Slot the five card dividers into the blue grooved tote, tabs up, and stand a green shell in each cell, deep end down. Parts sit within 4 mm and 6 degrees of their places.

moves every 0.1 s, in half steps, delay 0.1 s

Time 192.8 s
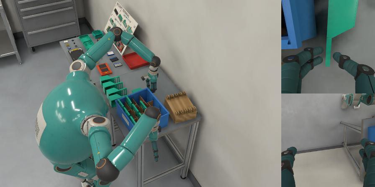C544 R513789459500600501466499594126t500425646i512574647m488574647e468749401 L518839610490599496460500592020t500519645i512482646m488482646e463747639

L496528503e504512502
L495520502e502506501
L500504500
hold
hold
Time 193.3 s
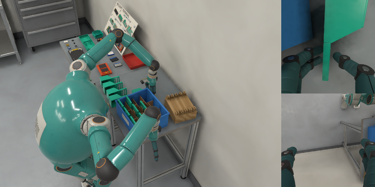C544 R513789459500600501466499594126t500425646i512574647m488574647e468747400 L517846610491599496460500592020t500519645i512482646m488482646e464749639

hold
Lt500496500i500503500m500503500
Lt500495500i500504500m500504500
Li500504500
Lt500495500i500504500m500504500
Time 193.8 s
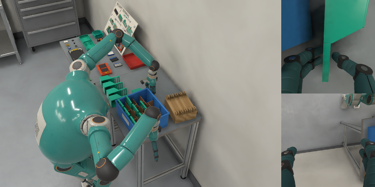C544 R513789459500600501466499594126t500425646i512574647m488574647e468748400 L517846610490599496460500592014t500515645i512485646m488484646e464750639

Lt500495500i500504500m500504500
Li500504500m500504500
Lt500495500i500504500m500504500
Lt500495500i500505500m500504500
Lt500499500m500499500
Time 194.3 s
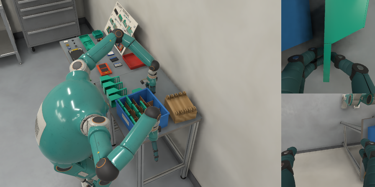C544 R513789459500600501466499594126t500425646i512574647m488574647e468748400 L517846610490599496460500592003t500509646i512490646m488489646e464750639

Lt500501500i500505500m500499500
Lt500498499i500501499m500501499
Lm500502500
L500500500
L500492500
L500480500
L500460500i500501500
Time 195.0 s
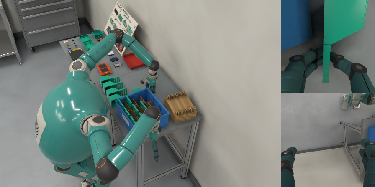C544 R513789459500600501466499594126t500425646i512574647m488574647e468748400 L517845610490599496460500592000t500508645i512491646m488489647e464749640

L500444500
L500434500
L497430496t500499500e482464495
L491428496505502503500
L486430493511502505500
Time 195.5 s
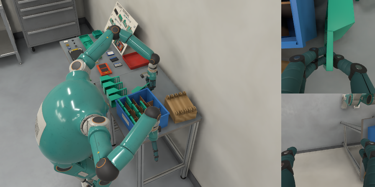C544 R513789459500600501466499594126t500425646i512574647m488574647e468748401 L517831610491599496460500592000t500507645i512491647m488490647e459742640

L483432489513502506500
L481440488513502506500
L486454493509502504500t500498499e495470484
L493472496505502503500
L498488499
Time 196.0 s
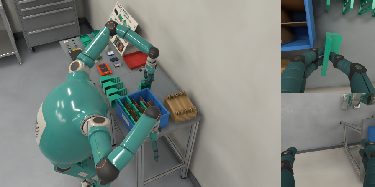C544 R513789459500600501466499594126t500425646i512574647m488574647e468748401 L512814608487599506461489592000t500507646i512491647m488490647e456733637

hold
Lm500501500
hold
L500498500t500497499i500502499m500502499
L500486500t500494497i500505498m500504498
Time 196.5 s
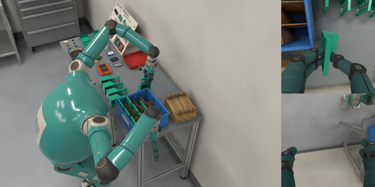C544 R513789459500600501466499594126t500425646i512574647m488574647e468748401 L512812608486599507462488592000t500507646i512491647m488490647e456732636

L500470500m500505498
L501442494500504500500
L503420486498508499500e486472488
L505412467494520495500m500503499e488468483
L507420445490534493500e494474481
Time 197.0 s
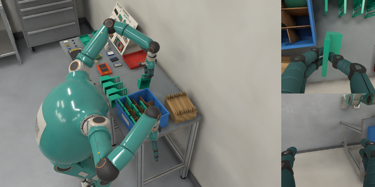C544 R513789459500600501466499594126t500425646i512574647m488574647e468748401 L512801606487599507464489593000t500506645i512493646m488492646e454728635

L511446425487550491500e506484479
L515472409484558492500e520498479
L515488400481562493500e530506477
L515498400479564494500e535510475
L516500401478564495500e539516471
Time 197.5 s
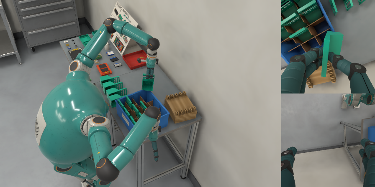C544 R513789459500600501466499594126t500425646i512574647m488574647e468748401 L515788585495600499509502600000t500505645i512493646m488492646e457725629

L516500401477564497500e547522463
L516500401477564502500e553528457
L516498401478562504500e556530447
L516500410479556505500e554530442
L514502424484548505500
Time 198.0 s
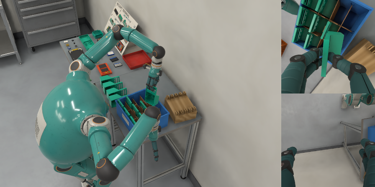C544 R513789459500600501466499594126t500425646i512574647m488574647e468748401 L519788557489598483563520575000t500505644i512493646m488492646e470731618

L509502446489534504500
L505506469492520503500
L503504486496510500500
hold
hold
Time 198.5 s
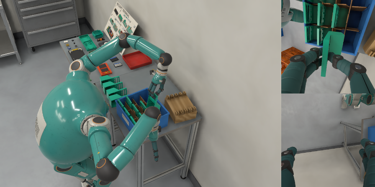C544 R513789459500600501466499594126t500425646i512574647m488574647e468748401 L521789544480596479581528552000t500505644i512493646m488492646e478737608

hold
L497514501499502497500
L496528500498506495500
L498532499
L500530500
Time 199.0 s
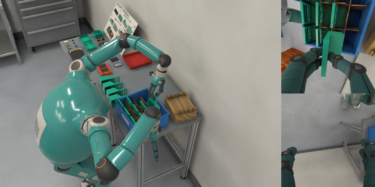C544 R513789459500600501466499594126t500425646i512574647m488574647e468748400 L521792544481596479583527550000t500505644i512493646m488492646e478738609

L498524504e499504506
L496514509
L497508505502500501500
L500514500504500502500
L506520492507500504500
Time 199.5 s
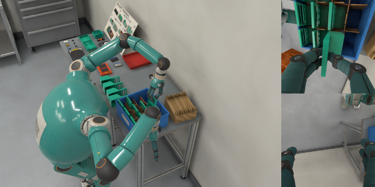C544 R513789459500600501466499594126t500425646i512574647m488574647e468748401 L520798545481596479583527549000t500505644i512493646m488492646e478740611

L508524488509500504500
L507522486511500505500
L507518490509500504500
L509512496505500503500
L507508499
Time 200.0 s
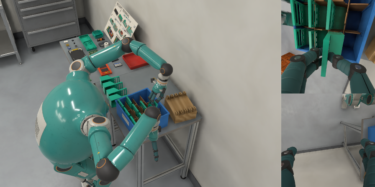C544 R513789459500600501466499594126t500425646i512574647m488574647e468748401 L522803543477597487582526551000t500505644i512493646m488492646e482743604

L497510496505500494500t500497499i500505498
L487518491509500487500e489476499
L478528487512500481500e489474499
L475538483511500479500e491480500
L479548485510500480500i500503499e494486495
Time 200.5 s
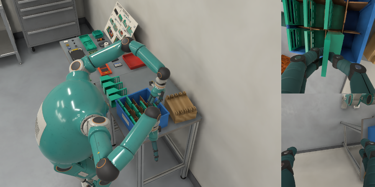C544 R513789459500600501466499594126t500425646i512574647m488574647e468748400 L520808541485599493584516553000t500506645i512494646m488492646e481740603

L481552488511498483500t500495498i500504498m500504498
L488550492507498490500t500496499i500503499m500503499
L497544496t500496498i500504498
L500536500
L499526502t500496498
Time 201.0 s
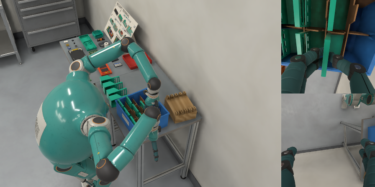C544 R513789459500600501466499594126t500425646i512574647m488574647e468748401 L517821538497600500584502554000t500506645i512494646m488492646e481740600

L500516500
L500508500
L500504500
Lt500495498m500503499
Lm500504499
Lt500494497i500505498m500505498
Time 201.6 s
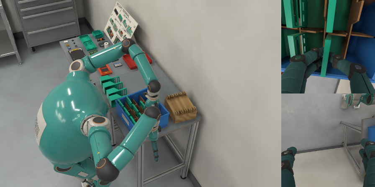C544 R513789459500600501466499594126t500425646i512574647m488574647e468748401 L517824539497600499584503554000t500505645i512494645m488492646e482742601

Lt500495498i500503499m500503499
Lt500499500i500501500m500501500
Lt500501500i500499500m500499500
Lt500502500i500498500m500497500
Lt500504500i500496500m500496500
Lt500505500i500495500m500495500
Lt500512501i500489501m500489501
Li500492501m500492501
Lm500496501
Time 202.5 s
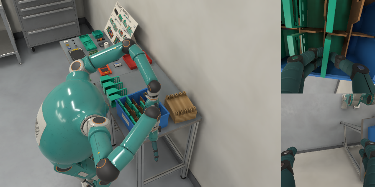C544 R513789459500600501466499594126t500425646i512574647m488574647e468748401 L517825539497600500584503553007t500512645i512488646m488486646e482742601

hold
Li500499500
L500496500
L498488499
L496474498e492480498
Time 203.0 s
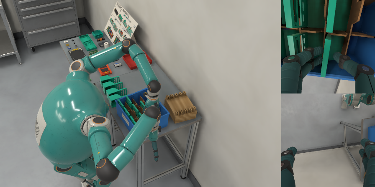C544 R513789459500600501466499594126t500425646i512574647m488574647e468748401 L517824539497600500584503554019t500519646i512483646m488482647e482742601

L493460496
L491448500
L487446509500496500500
L477460533500486500500e471466535
L463482560500478500500e463468555
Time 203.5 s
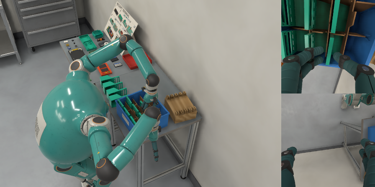C544 R513789459500600501466499594126t500425646i512574647m488574647e468748400 L514812540498600499583502556019t500519646i512483646m488482647e479736602

L451494585501468498500e452472579
L444498602503462499500e439474590
L442500607502460501500e429478592
L440500606502460501500e423486591
L440500606502460501500e416492587
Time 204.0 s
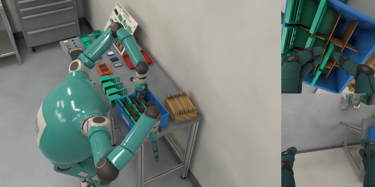C544 R513789459500600501466499594126t500425646i512574647m488574647e468748401 L500811565499600499561502579019t500519646i512483646m488482647e464728623

L440502606502460501500e408500586
L440500606502460501500e403512581
L439500608502460501500e398534583
L441506609504460502500e393546578
L441518609504460502500e391552566
